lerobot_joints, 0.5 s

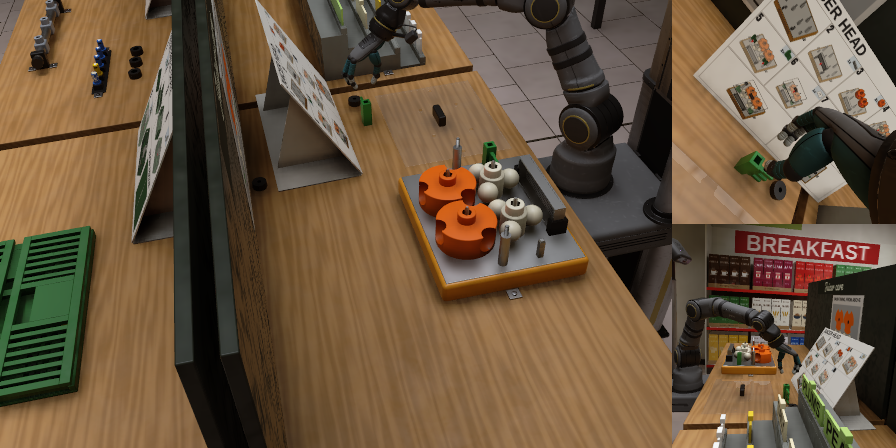R joints 60 23 26 79 17 54 -50, 494 -269 117, -1 0 -100, 100 6 -1, 33, tips 13 18 104, 17 63 105, 4 63 105. Torso joints 395. Base. Camera 757 1114 949, -9 -74 -67, -98 19 -8
{"j1.pos": 60.3, "j2.pos": 23.1, "j3.pos": 25.8, "j4.pos": 78.7, "j5.pos": 17.3, "j6.pos": 53.6, "j7.pos": -49.5, "grip.pos": 41, "thumb_x.pos": 12.8, "thumb_y.pos": 17.6, "thumb_z.pos": 104.1, "index_x.pos": 17.4, "index_y.pos": 63.0, "index_z.pos": 105.1, "middle_x.pos": 3.7, "middle_y.pos": 63.3, "middle_z.pos": 105.0, "t1.pos": 394.9, "forward.pos": 0.0, "left.pos": 0.0, "turn_left.pos": 0.0}

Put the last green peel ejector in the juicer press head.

{"j1.pos": 62.2, "j2.pos": 25.2, "j3.pos": 26.7, "j4.pos": 87.7, "j5.pos": 20.5, "j6.pos": 43.8, "j7.pos": -55.7, "grip.pos": 39, "thumb_x.pos": 12.7, "thumb_y.pos": 17.2, "thumb_z.pos": 104.2, "index_x.pos": 17.4, "index_y.pos": 61.9, "index_z.pos": 105.0, "middle_x.pos": 3.7, "middle_y.pos": 61.3, "middle_z.pos": 105.0, "t1.pos": 394.9, "forward.pos": 0.0, "left.pos": -0.1, "turn_left.pos": 0.0}
